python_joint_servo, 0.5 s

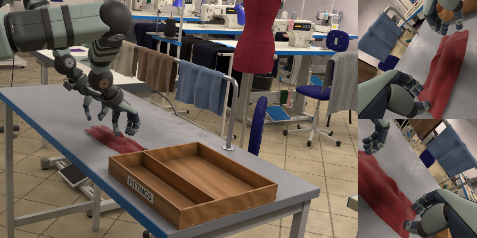R joints 106 24 54 108 48 30 -17, 521 -102 882, 0 0 -100, 100 9 0, 24, tips 12 21 105, 18 57 105, 3 58 105, -11 58 102. L joints 114 17 38 109 25 25 -26, 516 73 876, 1 -2 -100, -94 33 -2, 23, tips 12 -22 105, 18 -57 105, 3 -57 106, -10 -57 102. Torso joints 749. Base. Camera -175 -1245 1354, 59 75 -30, 80 -60 9
right.servo_j([1.857, 0.425, 0.944, 1.887, 0.841, 0.530, -0.290])
right.gripper.move(0.024)
right.move_thumb(0.012, 0.021, 0.105)
right.move_index(0.018, 0.057, 0.105)
right.move_middle(0.003, 0.058, 0.105)
right.move_ring(-0.011, 0.058, 0.102)
left.servo_j([1.993, 0.297, 0.666, 1.900, 0.436, 0.438, -0.461])
left.gripper.move(0.023)
left.move_thumb(0.012, -0.022, 0.105)
left.move_index(0.018, -0.057, 0.105)
left.move_middle(0.003, -0.057, 0.106)
left.move_ring(-0.010, -0.057, 0.102)
torso.move(0.749)
base.move(0.000, 0.000, 0.000)

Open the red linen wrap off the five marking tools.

right.servo_j([1.853, 0.496, 0.900, 1.970, 0.816, 0.599, -0.289])
right.move_thumb(0.013, 0.021, 0.105)
right.move_index(0.018, 0.058, 0.105)
left.servo_j([1.958, 0.222, 0.735, 1.919, 0.682, 0.521, -0.113])
left.gripper.move(0.024)
left.move_thumb(0.013, -0.021, 0.105)
left.move_ring(-0.010, -0.058, 0.102)
